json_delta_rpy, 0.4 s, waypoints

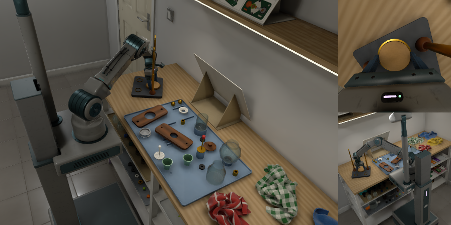R 594 367 38, 11 -13 -98, -77 -64 0, 87. Base. Camera -140 -964 1024, 43 65 -63, 86 -51 7

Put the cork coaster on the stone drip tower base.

{"arm": {"position": {"x": 0.0, "y": 0.1, "z": -1.2}, "grip": 0.95}}
